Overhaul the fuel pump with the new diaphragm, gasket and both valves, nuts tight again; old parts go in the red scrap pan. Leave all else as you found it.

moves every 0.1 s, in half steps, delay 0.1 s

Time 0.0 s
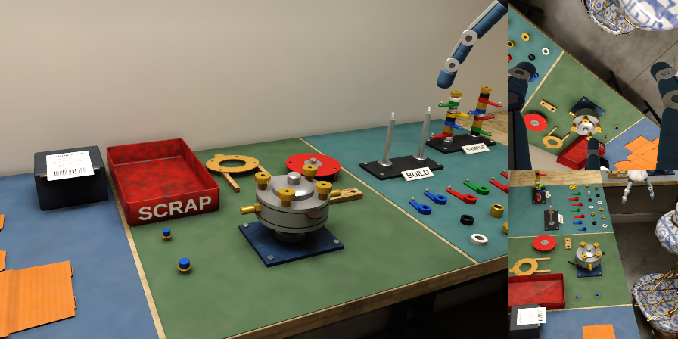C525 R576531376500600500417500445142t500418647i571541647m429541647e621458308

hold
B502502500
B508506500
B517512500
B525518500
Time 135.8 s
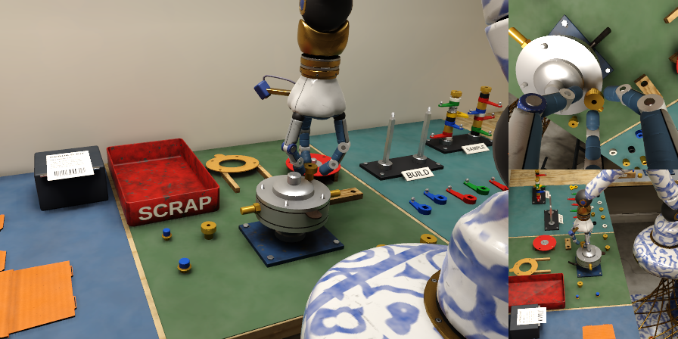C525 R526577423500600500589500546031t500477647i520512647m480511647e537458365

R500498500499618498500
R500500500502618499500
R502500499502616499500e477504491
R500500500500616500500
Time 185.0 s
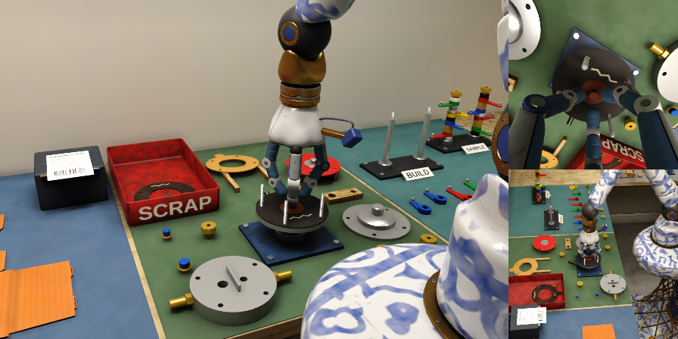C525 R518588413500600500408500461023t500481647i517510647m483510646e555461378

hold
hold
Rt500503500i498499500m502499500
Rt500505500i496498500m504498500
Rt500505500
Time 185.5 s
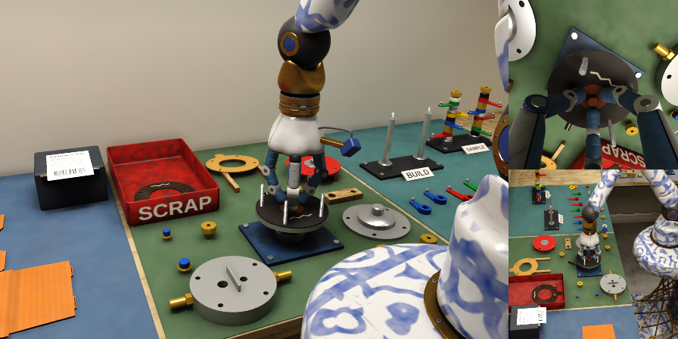C525 R518589413500600500408500461019t500482647i515509646m485509646e554462378

R500502500t500500499i496498500m504498500
Ri496498500m504498500
Ri496498500m504498500
Rt500501500i499500500m501500500
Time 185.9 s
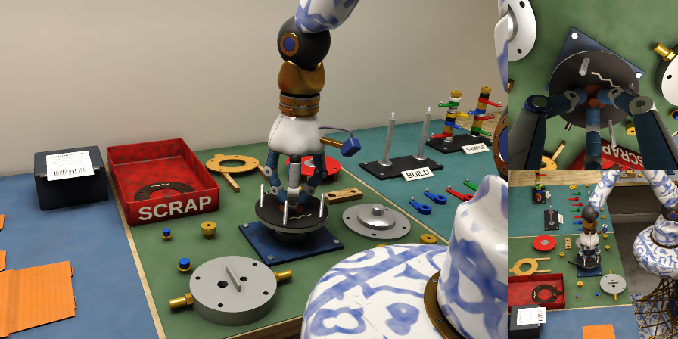C525 R518589413500600500408500461014t500482646i512506647m488506647e554462378

Rt500505499i495498497m505498497
Rt500508498i491496495m509496495
Rt500507497i490495495m509495495
hold
hold
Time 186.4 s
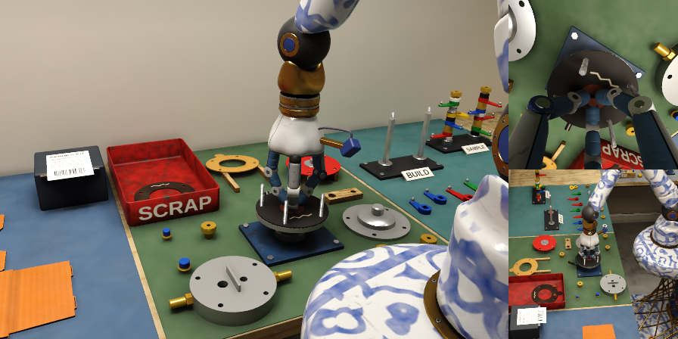C525 R518589413500600500408500461009t500487645i511505646m489505645e554462378

R500498500
R500490500
R500476500
R500454500
R500434500
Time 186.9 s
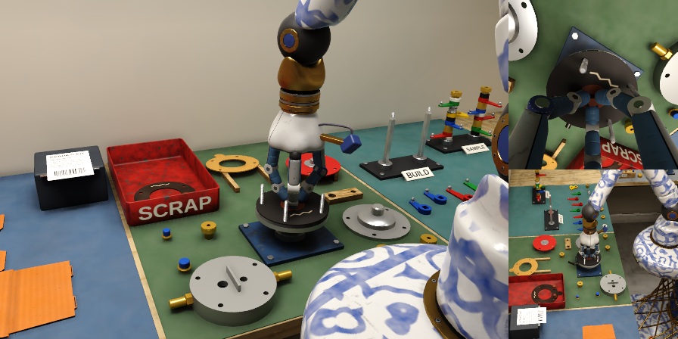C525 R518586413500600500408500461009t500487645i511505646m489505645e555460375

R500420500m509497495
R496418505i491497495
R470438524501500502500
R439464545504500502500
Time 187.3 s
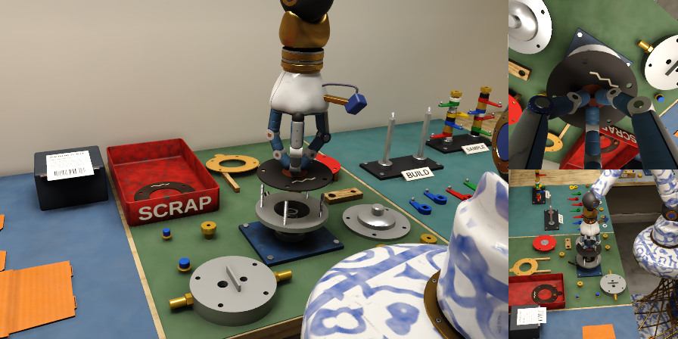C525 R518571414500600500408500461009t500487645i511505646m489505645e558455366

R417490564507500503500m509497496
R406508571510500505500
R402518573513500506500
R404524572516500506500
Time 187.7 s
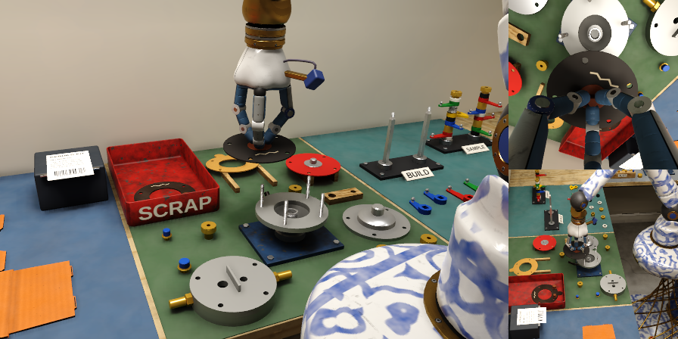C525 R499568428497600506408500461009t500487645i511505645m489505645e549463378

R401528572517500508500
R403532571517500508500
R404536572517500508500
R406540571517500508500
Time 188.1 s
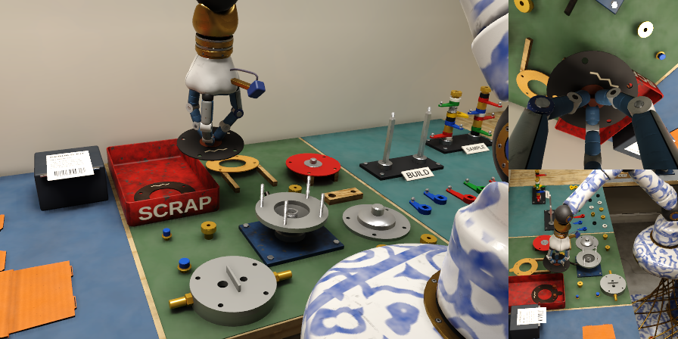C525 R480573442493599515408500461009t500487645i511505645m489505645e539472386

R407544570516500506500
R411550568513500506500
R423560558512500507500
R441570545510500505500
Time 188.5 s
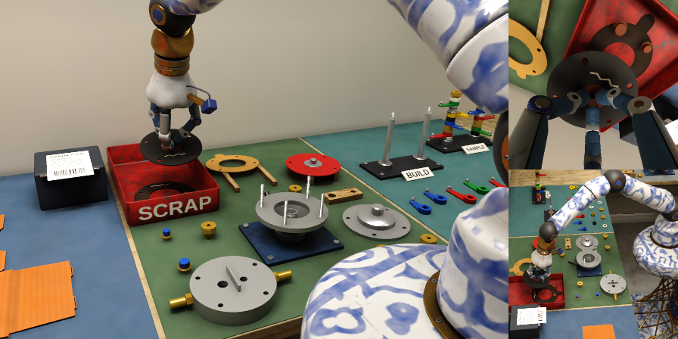C525 R460582457490597524408500461009t500487645i511505645m489505645e524490393

R466568525
R488558508
R499534503
R501512502
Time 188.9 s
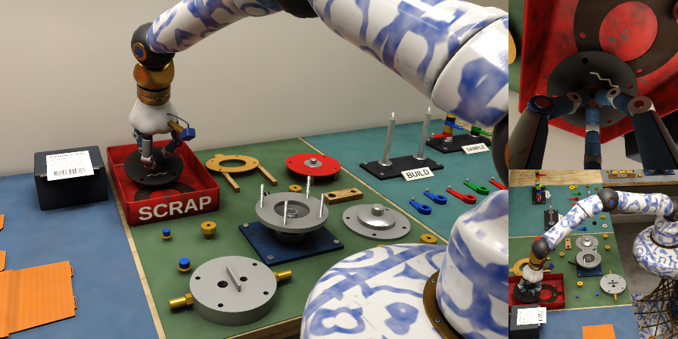C525 R452596463488595528408500461009t500487645i511505645m489505645e516505396

hold
hold
Rt500503499i493498497m507498497
Rt500501500i498499499m502499499
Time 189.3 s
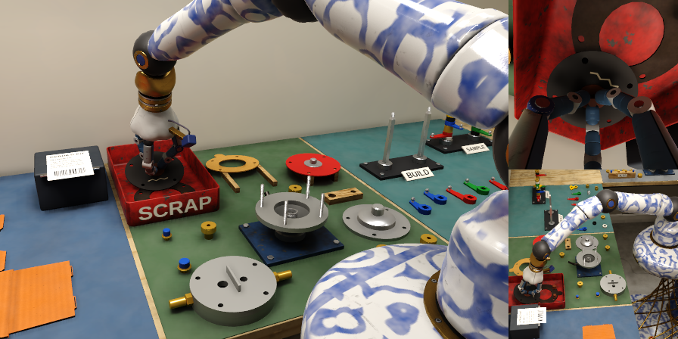C525 R452598463488595528408500461009t500487645i511505645m489505645e516506396

Rt500499500i501500500m499500500
Rt500499500i501501500m499501500
Rt500498500i501501500m499501500
Rt500497500i502501500m498501500
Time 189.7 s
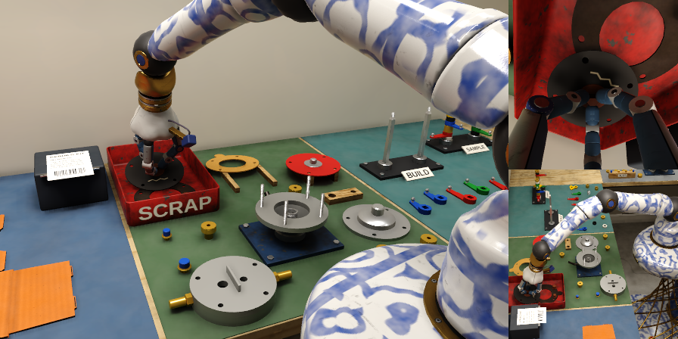C525 R452598463488595528408500461012t500485645i512506646m488506646e516506396

Rt500498500
Rt500498500i503502500m497502500
R500494500t500498501i503503501m497503501
R500466500
